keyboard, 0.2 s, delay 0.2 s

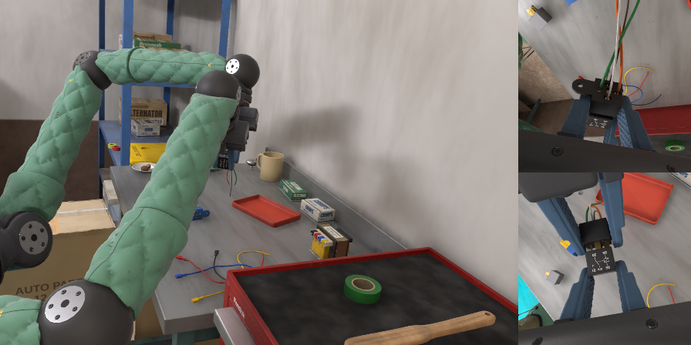R -46 332 1044, 8 85 52, 99 0 -15, 27. L -40 329 1086, -6 91 -41, 99 0 -14, 31. Camera 522, 3 31 95, 99 -11 0

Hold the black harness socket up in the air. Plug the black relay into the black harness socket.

R> d1 w6 x27 L> a1 s2 x10
